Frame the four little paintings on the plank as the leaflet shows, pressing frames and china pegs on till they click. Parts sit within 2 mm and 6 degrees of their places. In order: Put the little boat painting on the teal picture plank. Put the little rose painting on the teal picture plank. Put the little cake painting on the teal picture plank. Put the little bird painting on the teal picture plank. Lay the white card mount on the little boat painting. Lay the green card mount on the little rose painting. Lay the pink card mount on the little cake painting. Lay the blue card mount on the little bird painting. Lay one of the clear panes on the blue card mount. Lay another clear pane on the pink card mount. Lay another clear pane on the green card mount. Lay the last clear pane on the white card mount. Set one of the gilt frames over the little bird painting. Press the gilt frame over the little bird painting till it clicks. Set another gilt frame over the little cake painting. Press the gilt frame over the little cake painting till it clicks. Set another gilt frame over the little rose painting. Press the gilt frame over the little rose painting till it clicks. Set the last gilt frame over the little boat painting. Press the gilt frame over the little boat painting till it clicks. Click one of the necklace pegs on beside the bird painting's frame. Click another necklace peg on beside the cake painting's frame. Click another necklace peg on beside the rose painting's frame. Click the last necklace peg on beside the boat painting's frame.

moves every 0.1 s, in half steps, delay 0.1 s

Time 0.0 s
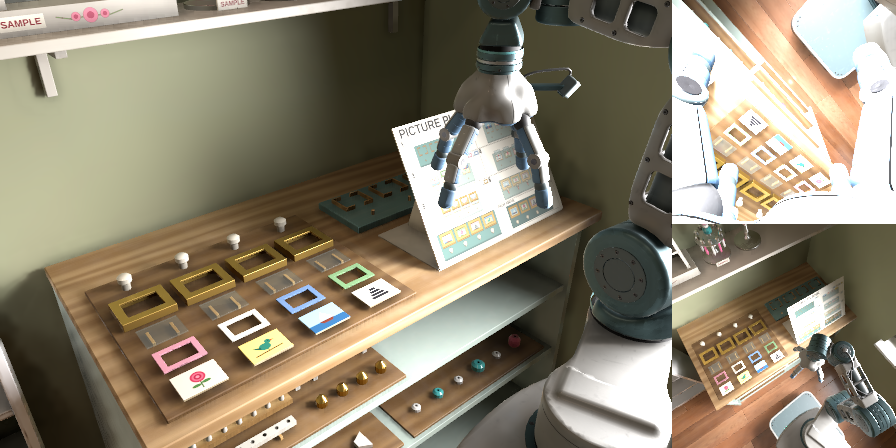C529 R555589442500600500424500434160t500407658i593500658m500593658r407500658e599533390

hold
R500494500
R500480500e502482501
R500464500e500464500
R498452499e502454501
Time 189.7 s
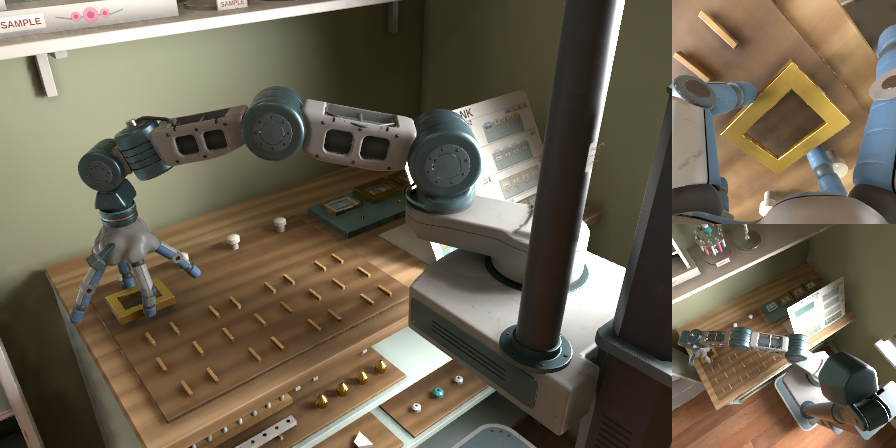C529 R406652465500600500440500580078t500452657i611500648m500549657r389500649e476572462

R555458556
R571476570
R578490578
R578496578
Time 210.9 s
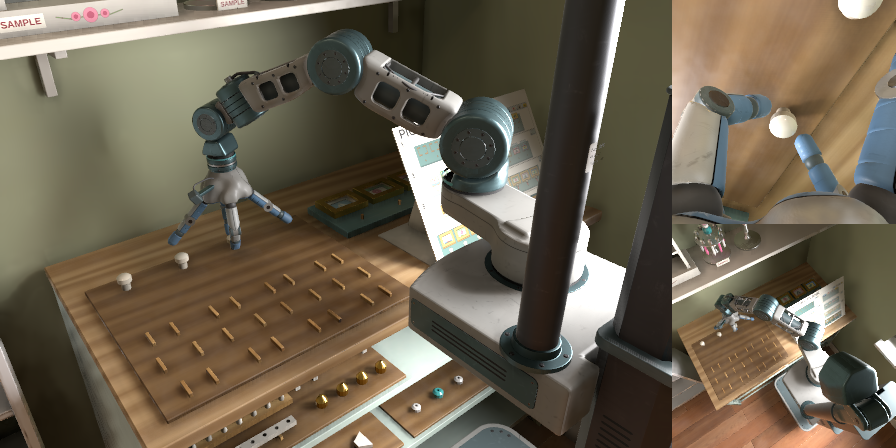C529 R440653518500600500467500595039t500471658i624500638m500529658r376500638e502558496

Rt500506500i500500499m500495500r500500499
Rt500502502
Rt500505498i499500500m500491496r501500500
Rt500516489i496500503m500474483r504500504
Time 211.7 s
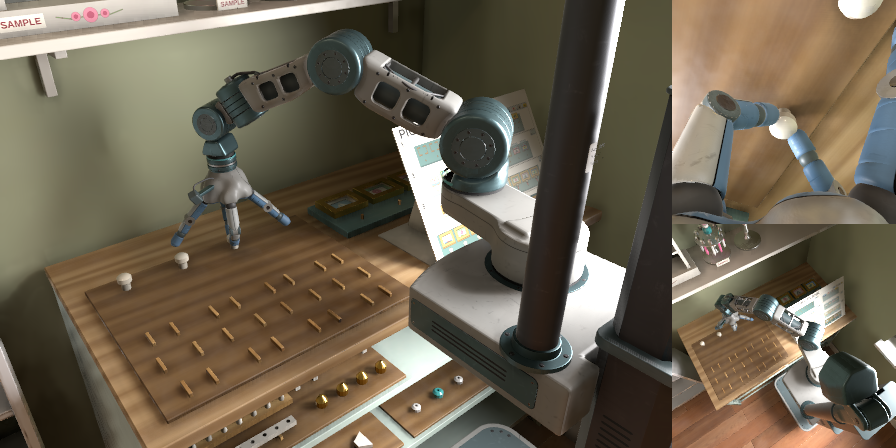C529 R440653518500600500467500595020t500480655i617500644m500519655r382500644e502558496

R500486500i493500505r507500505
R504474502i493500505m500465475r507500505
R522460510i493500504r507500505
R543452521i493500504r507500504
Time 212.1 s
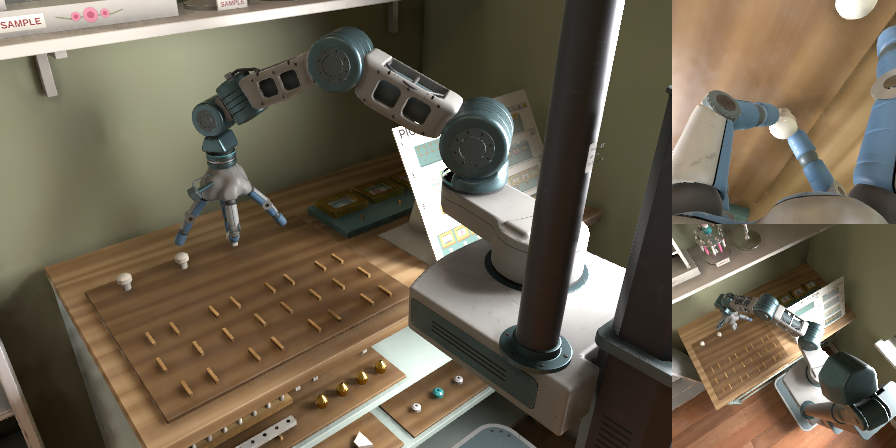C529 R441650518500600500467500595020t500480655i609500649m500519655r391500649e503556496

R569462536i492500504r506500504
R587480545
R596492549i494500503r503500502e574468527
R596496549t500523487r500500499e574476527
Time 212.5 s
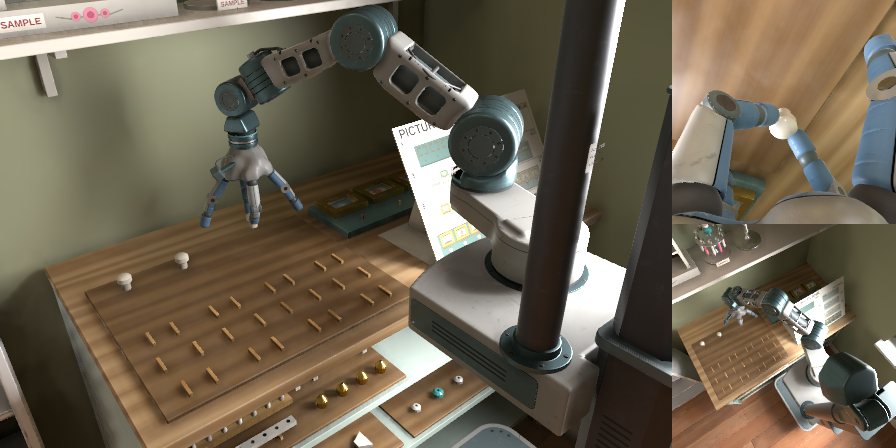C529 R454643525500600500468500595020t500480655i601500654m500519655r398500654e514547500

R596498549
R596500549r500500499
R596500549r504500502
R596500549
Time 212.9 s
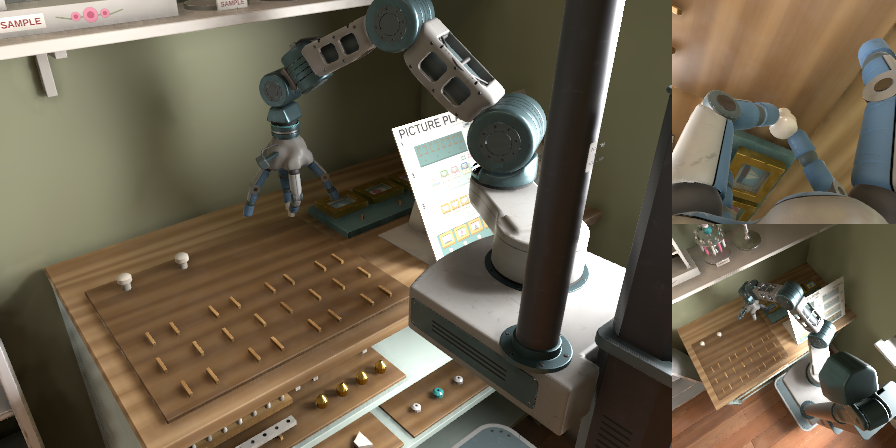C529 R477642537500600500467500595020t500480655i597500656m500519655r399500654e533541506

R596500549500502500500
R595500548
R596498549
R596498549
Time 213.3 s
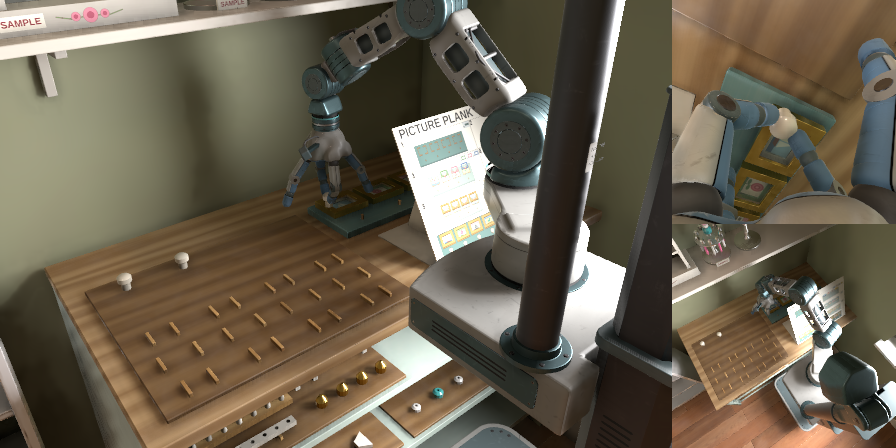C529 R495643546499600500468500595020t500480655i597500656m500519655r402500656e543538509

R597500547
R596500549e558500517
R596500549499502497500e558502517
R596500549
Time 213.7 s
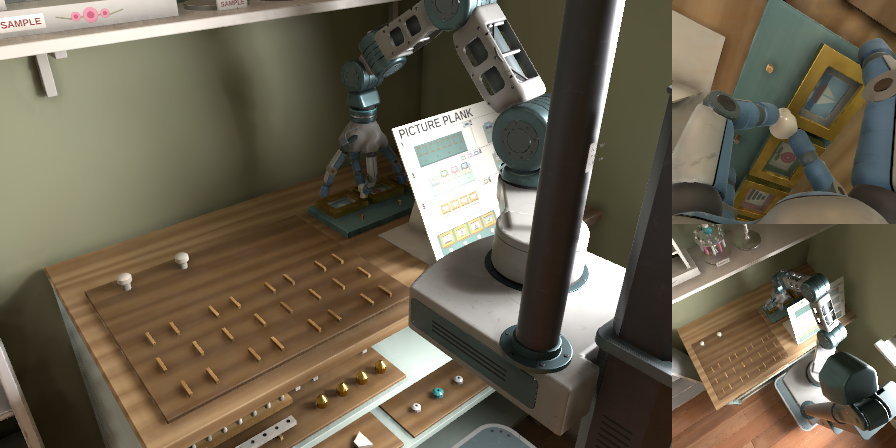C529 R519643557499600500468500595020t500480655i597500656m500519655r402500656e559537513

R595500548
R595500548
R596500549
R596500549
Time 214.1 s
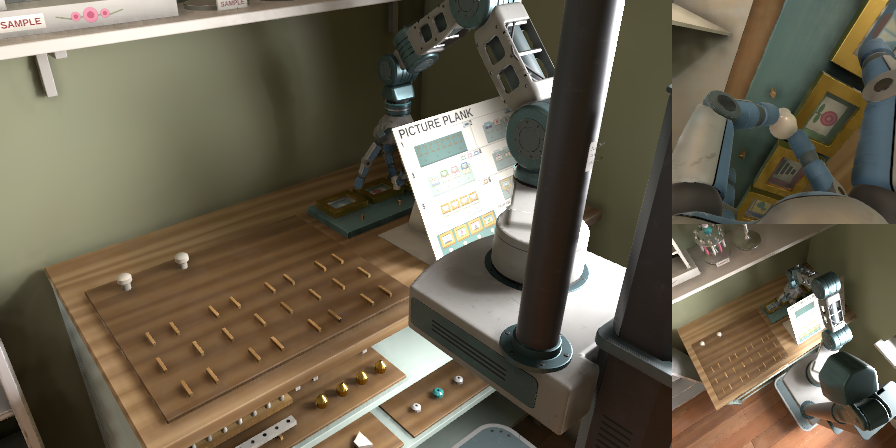C529 R539643568500600499469501595020t500480655i597500656m500519655r402500656e570537517

R586504544
R573510538
R549516524
R525516512
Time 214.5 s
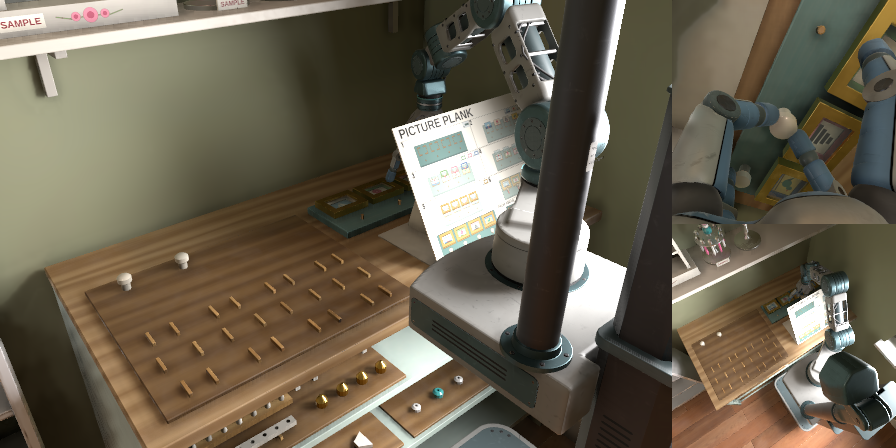C529 R557644576500600499469501595020t500480655i597500656m500519655r402500656e578539521

R509510504
hold
R500500500
R498500499502500501500
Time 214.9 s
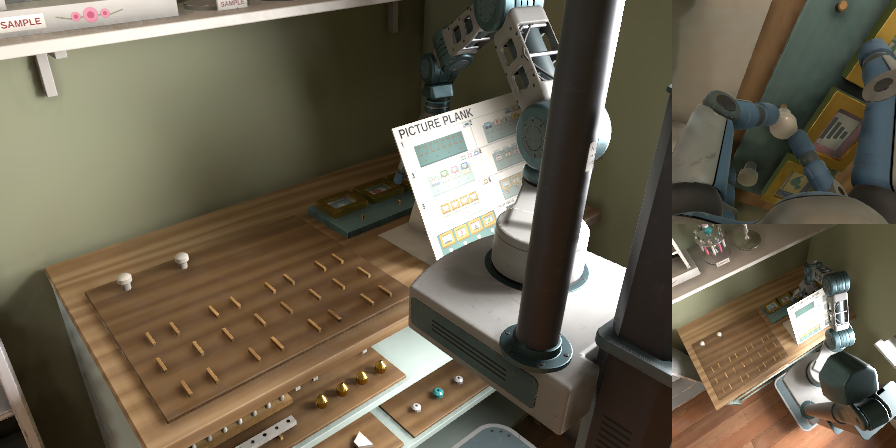C529 R559646577500600500469501595020t500480655i597500656m500519655r402500656e578540522

hold
hold
R500504500
R500510500
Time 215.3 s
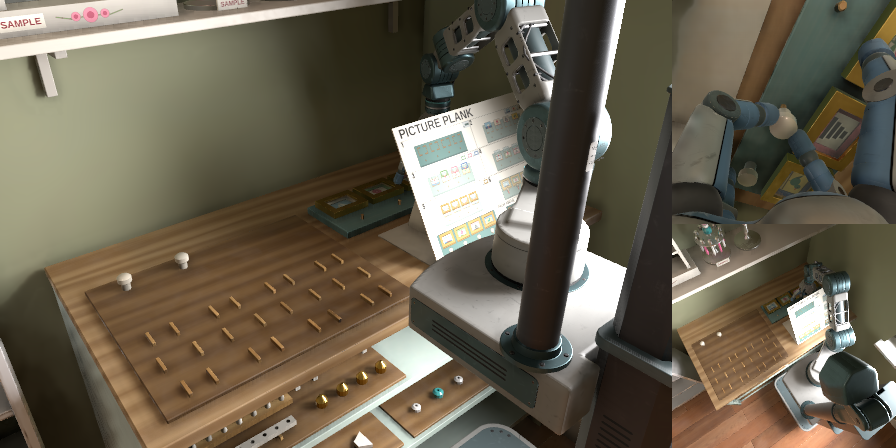C529 R558646577500600500469500595020t500480655i597500656m500519655r402500656e578539522

R500514500
R500514500
R498514499
R500516500
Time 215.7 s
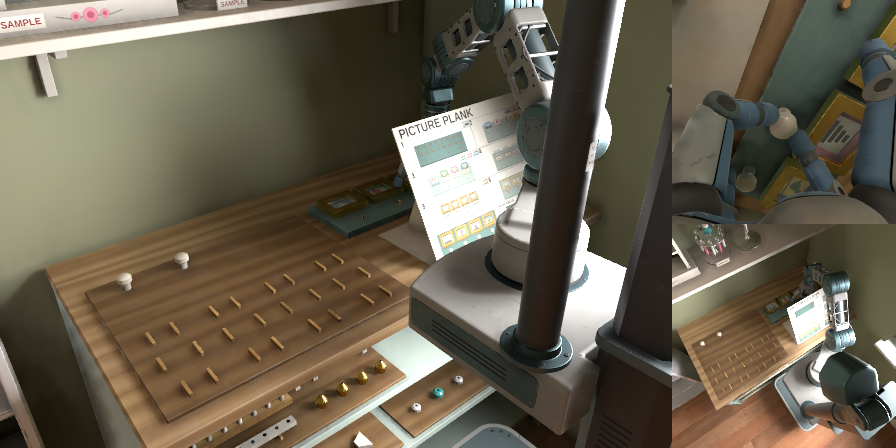C529 R558649577500600500469500595020t500480655i597500656m500519655r402500656e578541523

R500518500
R500518500
R500520500
R500520500
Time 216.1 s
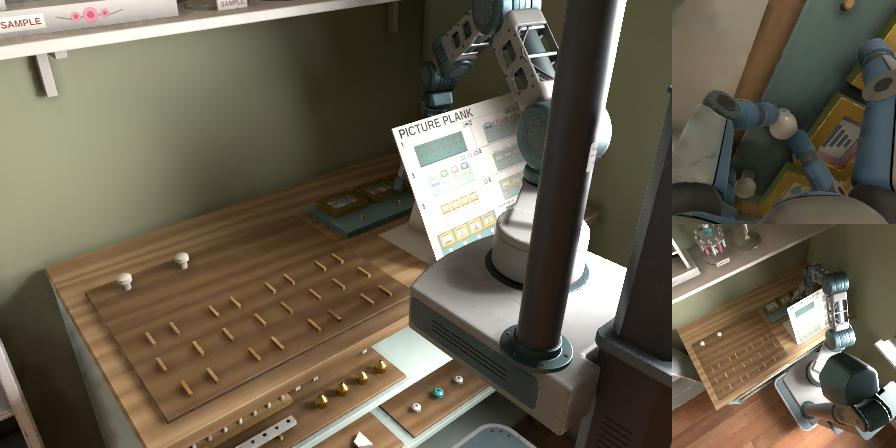C529 R558651577500600500469500595020t500480655i597500656m500519655r402500656e577541524

hold
hold
R500508500t500518490m500473483
R500500500t500506497m500490495
R500498500t500499500m500501500
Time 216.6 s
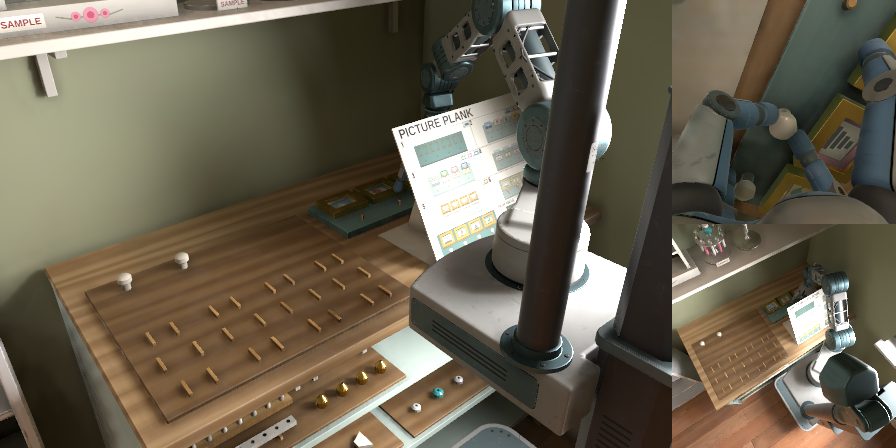C529 R558651577500600501469499595020t500480655i597500656m500519655r402500656e577541524

R500498500t500497500m500503500
R500486500t500497500m500503500
R495472497
R472464484t500498500i505500498m500503500r495500498e494486479
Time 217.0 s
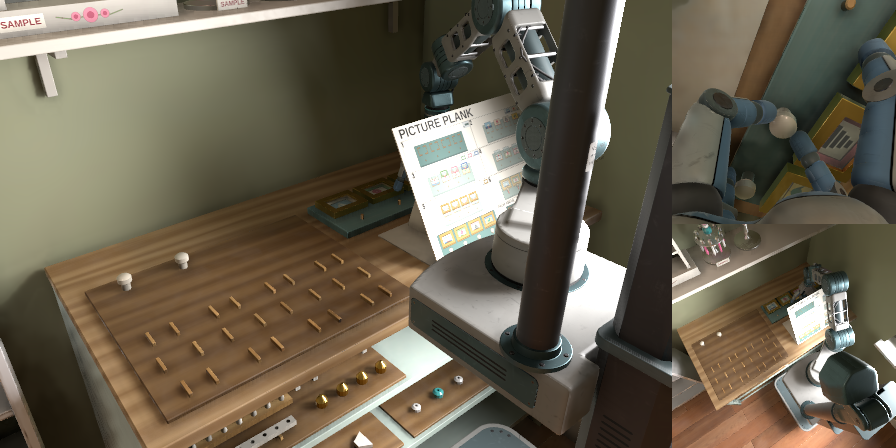C529 R558650577500600500469500595027t500476655i597500656m500522655r402500656e578541523

R446464469t500496501i516500491m500505501r485500491e482484473
R423474458t500496502i518500489m500506502r482500488
R406488450t500496502i516500489r483500488
R401496448i512500491r489500492
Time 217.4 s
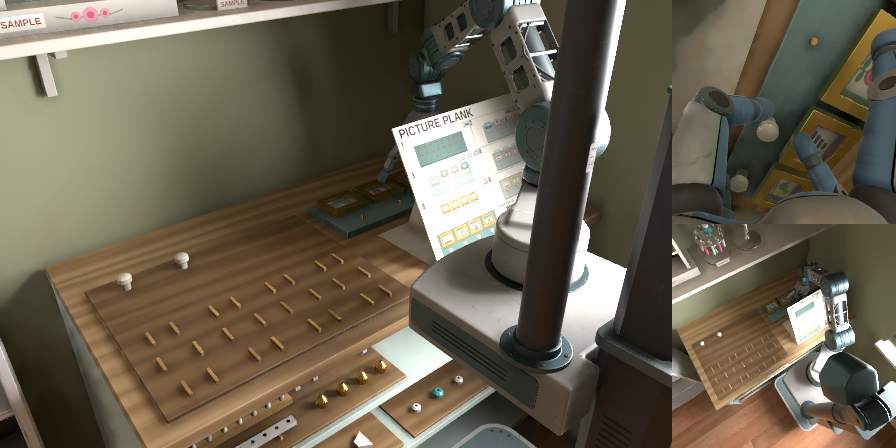C529 R548643572500600501469499595035t500473656i610500649m500527656r390500649e574537518

R404498447i508500493m500502501r493500495
R404500447t500499500i506500495r495500496
R401500448r497500497
R402500446r498500498
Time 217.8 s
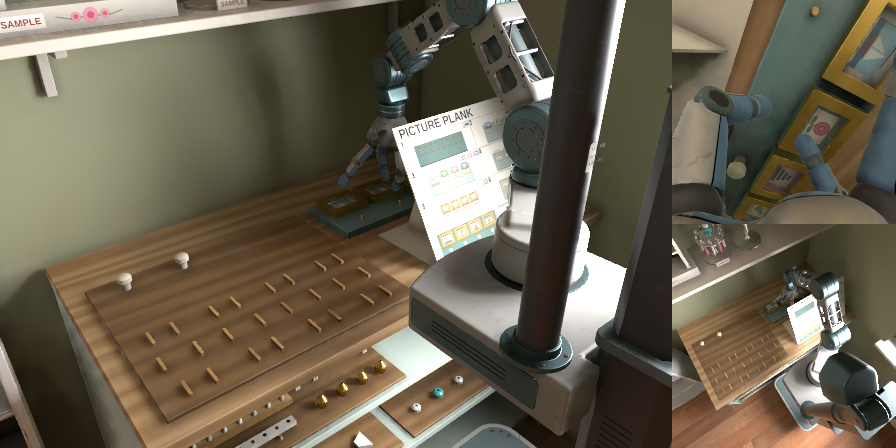C529 R527642560500600501469500595040t500470657i622500640m500530657r378500640e563535513

R404500447
R404500447e445512485
R404502447
R404500447500498500500
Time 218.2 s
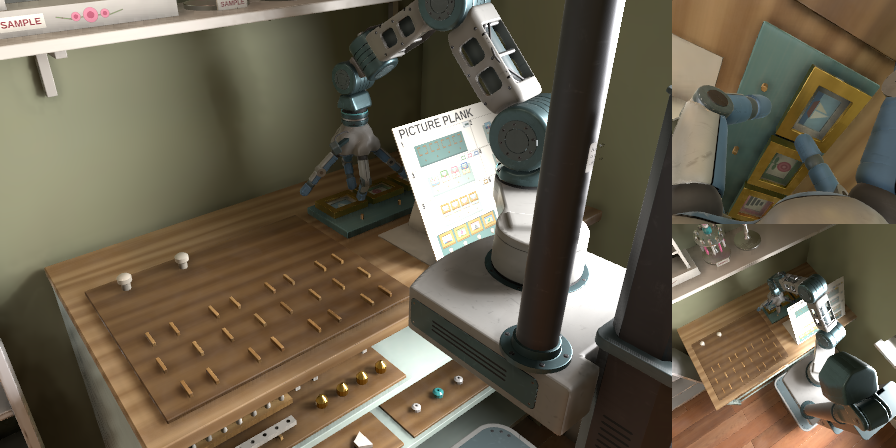C529 R506642549500600500469500595041t500470657i624500638m500530657r376500638e550536509

R401500448
R401500448
R404500447
R404500447
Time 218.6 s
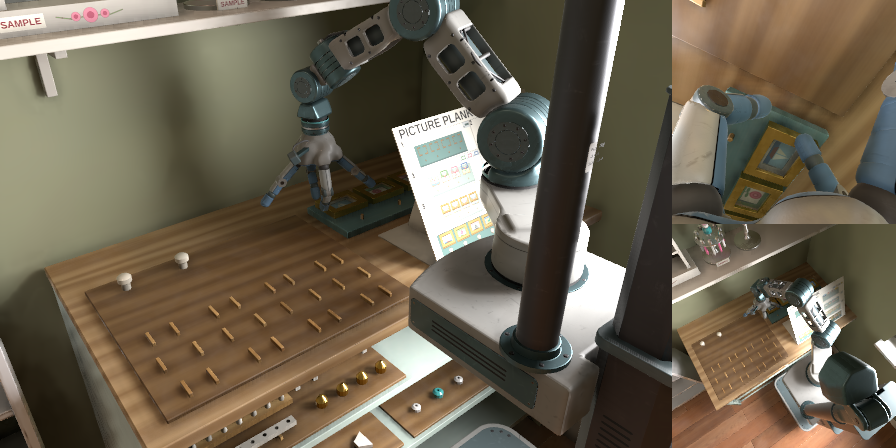C529 R483642536501600500468500595041t500470657i624500638m500530657r376500638e533540504

R404500447
R404500447
R404500447e434532477
R402502446499498502500
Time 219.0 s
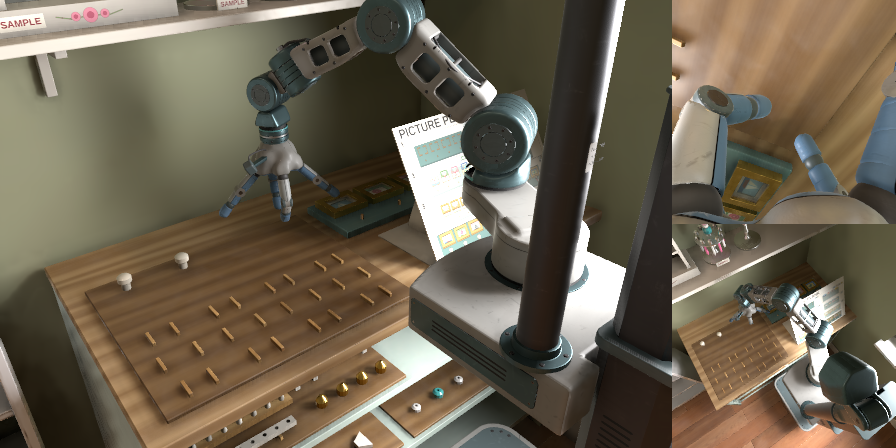C529 R465642526501600500468500595041t500470657i624500638m500530657r376500638e522543500

R404500447
R403500448
R403500448
R404502447
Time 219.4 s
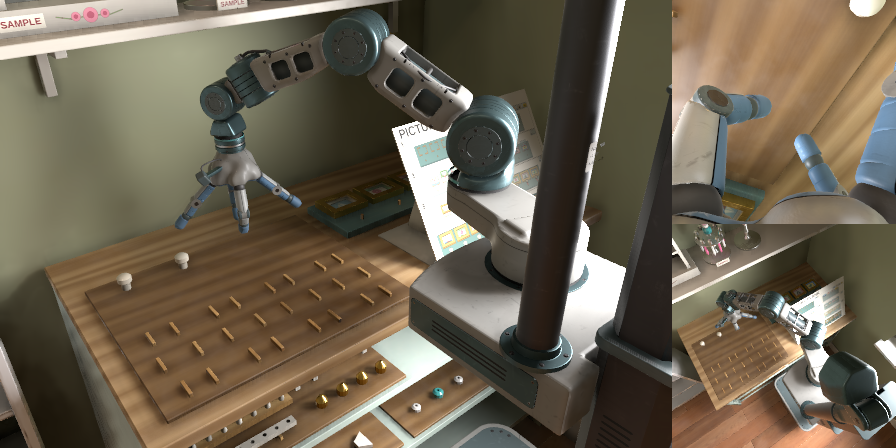C529 R444642515500600500468501595041t500470657i624500638m500530657r376500638e507550495

R404502447
R413506451
R424512459
R450518474
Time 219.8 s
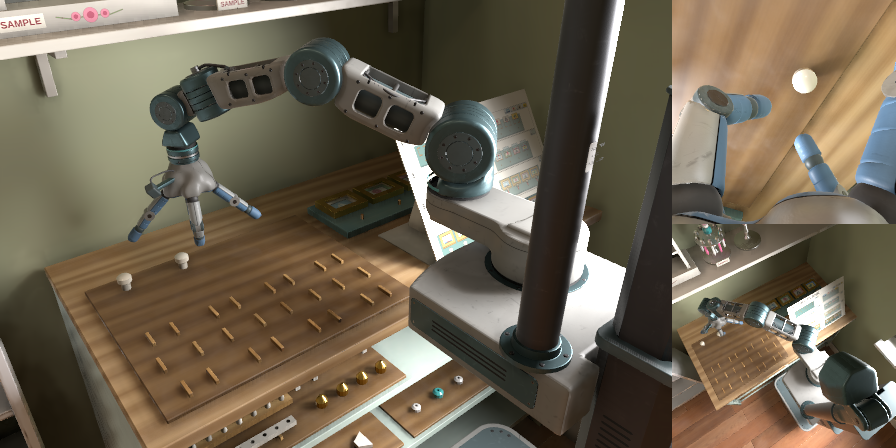C529 R424643504501600499468501595041t500470657i624500638m500530657r376500638e491561487

R473522487
R493514497
R498506499
hold
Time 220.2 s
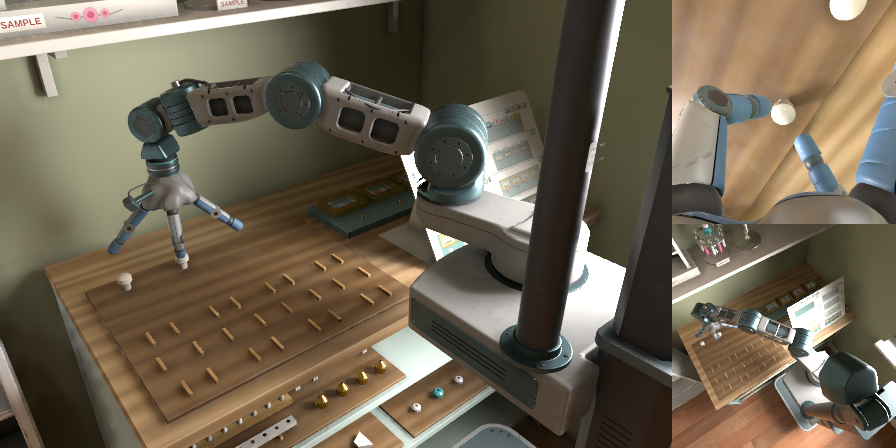C529 R416647500500600500468500595041t500470657i624500638m500530657r376500638e485567483

hold
R502510501
R502522501
R500526500
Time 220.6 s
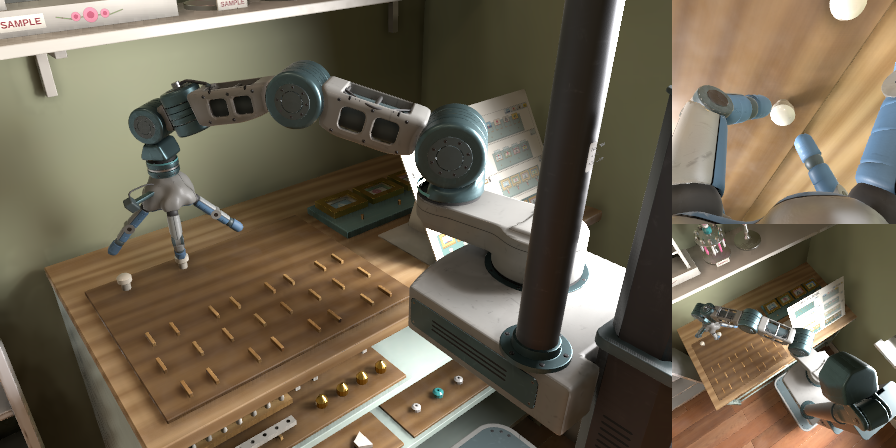C529 R416648500500600500468500595041t500470657i624500638m500530657r376500638e485567483

R500520500
R501514498
R500510500e501512503
hold
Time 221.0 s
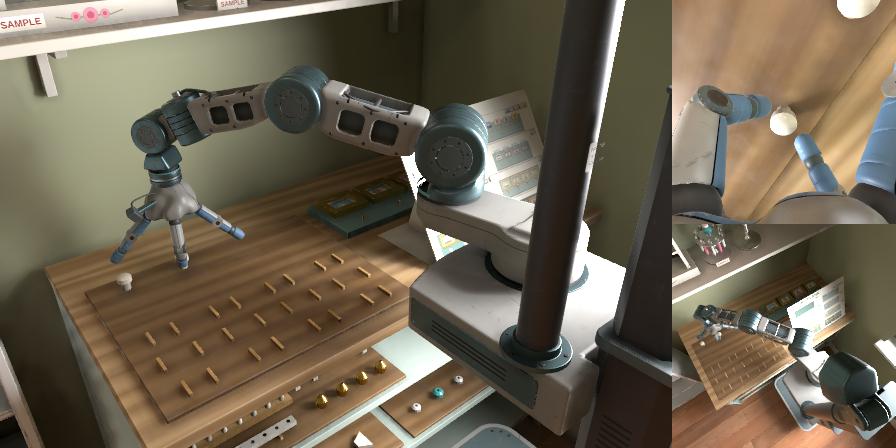C529 R417652500500600500467500595041t500470657i624500638m500530657r376500638e484569483

hold
hold
R500500500
Rt500505500m500495500
Rt500511500m500489500
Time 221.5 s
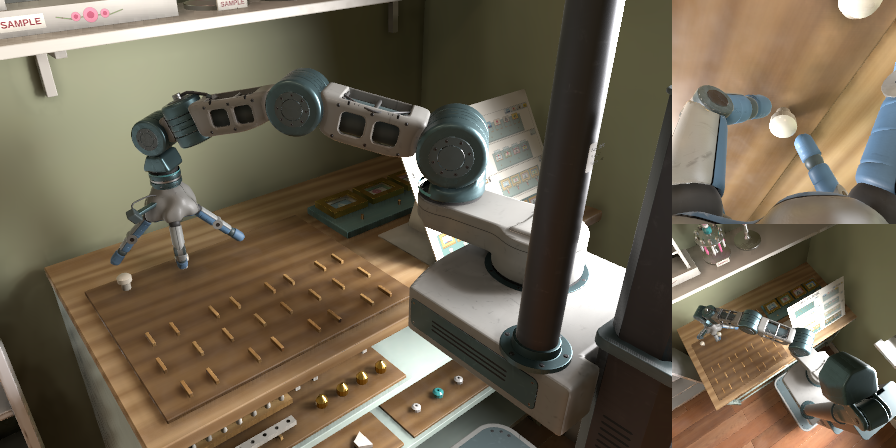C529 R416653500500600500468500595041t500470657i624500638m500530657r376500638e485571484

Rt500504500m500497500
Rt500507497i498500502m500488495r501500501
Rt500517491i495500505m500473485r504500503
Rt500526485i493500506m500461474r507500506
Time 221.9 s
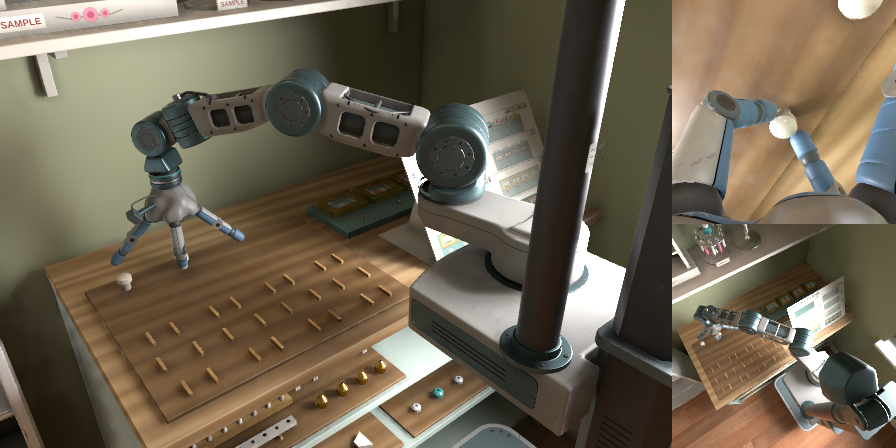C529 R416653500500600500467500595023t500478656i623500639m500521656r377500639e485571484

Rt500526485i493500505m500462474r507500506
Ri493500505m500463474r507500505
R500498500i493500505r507500505
R502486501i493500505r507500505
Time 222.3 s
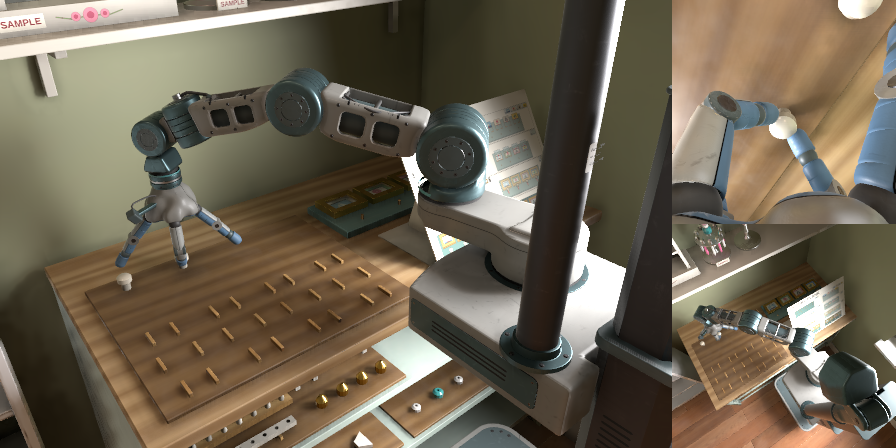C529 R416653500500600500467500595020t500480656i615500645m500519656r384500645e485571484

R505472503i493500505r507500505
R522458510i493500504r507500505
R543454521i493500504r507500504
R569464536i493500504r504500502
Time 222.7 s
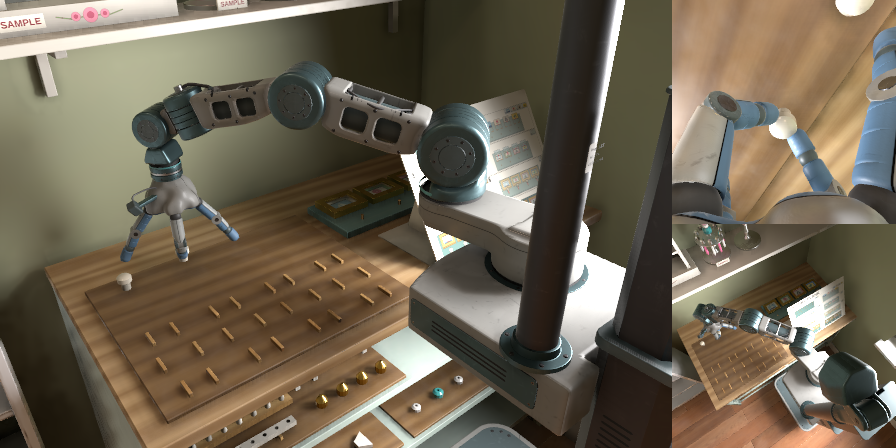C529 R418648501500600500467500595020t500480656i607500651m500519656r392500651e487567484

R587480545i493500503
R596490549r503500501
R598496550i497500501r504500502
R598500550e576464535
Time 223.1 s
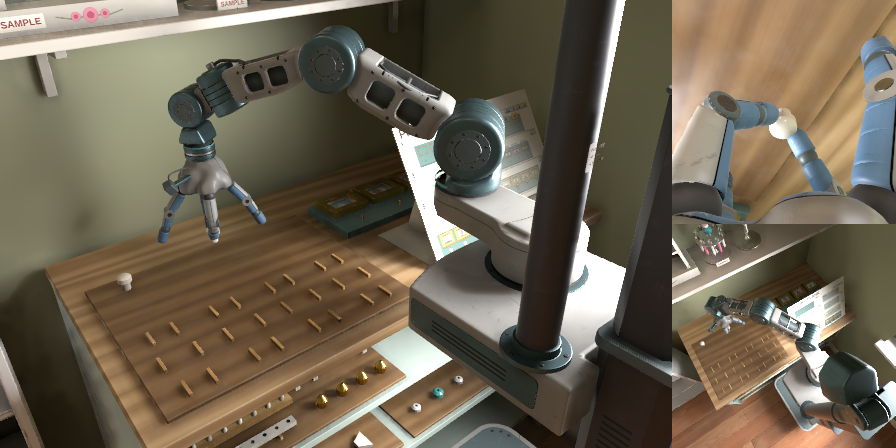C529 R435643509499600500468500595020t500480656i599500655m500519656r397500653e501554491

R598500550r504500502
R596498549
R596498549
R596500549
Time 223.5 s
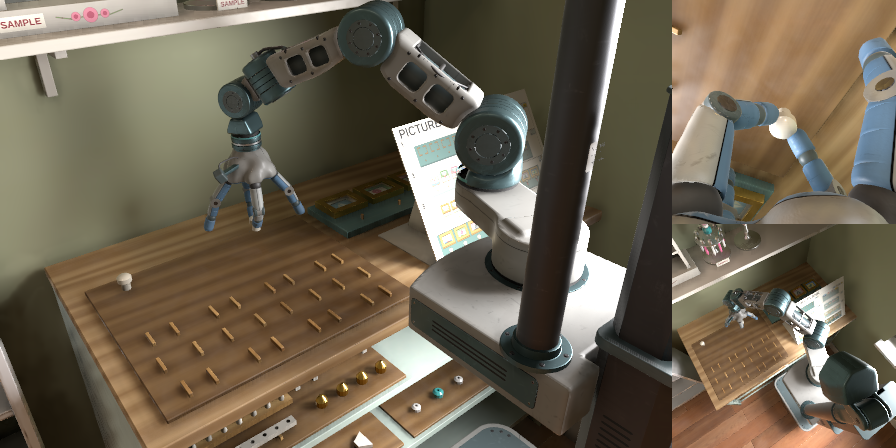C529 R456643520499600500467500595020t500480656i598500655m500519656r402500656e517546498

R597500552501502498500
R596500549
R596498549
R596498549
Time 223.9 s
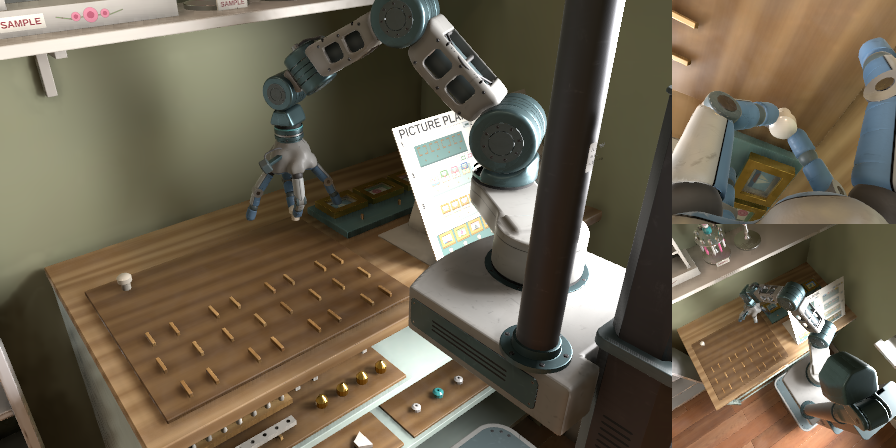C529 R477643531500600501468499595020t500480656i598500655m500519656r402500656e532540502

R596500549
R596500549e564494520
R597500552498502499500
R598500550
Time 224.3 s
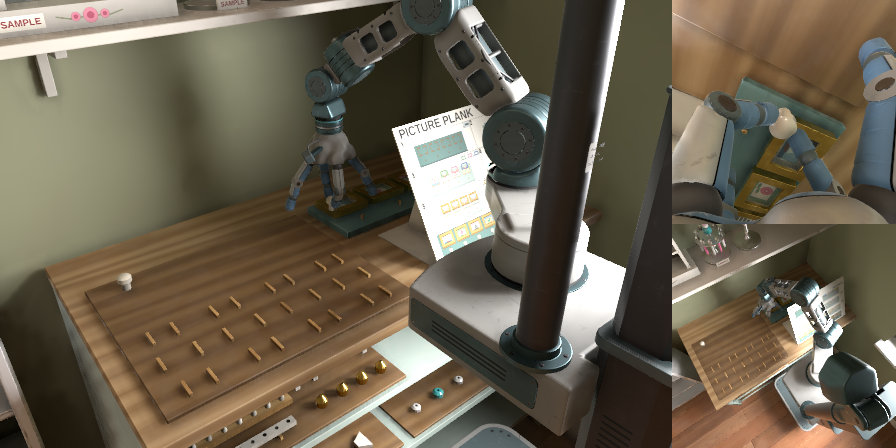C529 R497643541500600501468499595020t500480656i598500655m500519656r402500656e546536506

R596500549
R595500548
R595500548
R587504545
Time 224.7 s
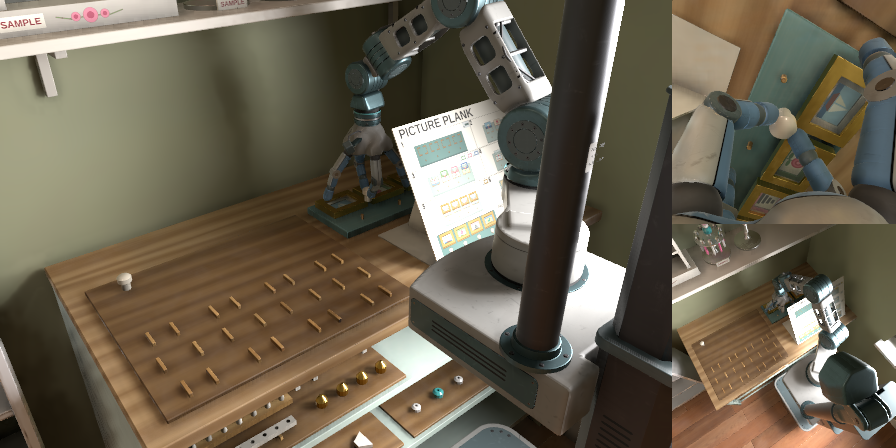C529 R518643552500600500469500595020t500480656i598500655m500519656r402500656e558535510

R575508538
R550514526
R524518514
R509512504
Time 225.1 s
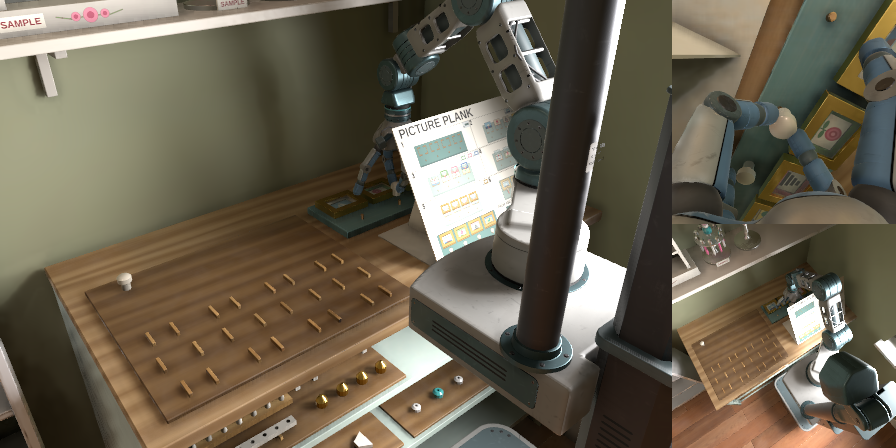C529 R534644560500600500469500595020t500480656i598500655m500519656r402500656e567535513

R502504501
hold
hold
hold
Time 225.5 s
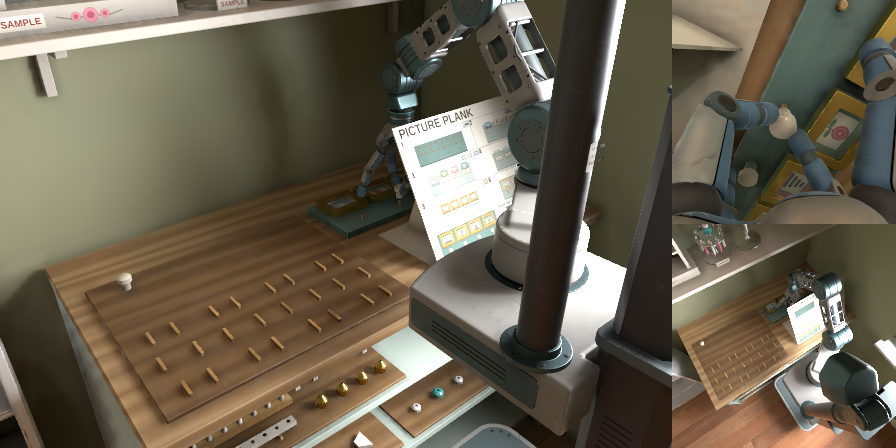C529 R535646560500600500469500595020t500480656i598500655m500519656r402500656e567536514

R500504500
R498510499
R498512499
R500514500
